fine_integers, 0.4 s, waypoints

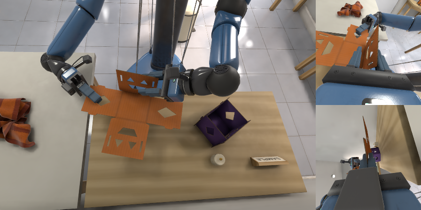R 523 -189 88, 50 86 0, 0 0 -100, 6. L 480 -29 169, -8 -85 -52, -99 0 14, 40. Base. Camera 731 13 620, -39 1 -92, -16 98 8
52288,-18865,8819,-15300,4130,-4136,555,48008,-2909,16901,16274,-15065,7633,3970,0,0,0

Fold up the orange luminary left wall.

52337,-18878,8787,-15308,4114,-4132,0,46200,1823,16904,17315,-14480,8224,6769,-4,7,3
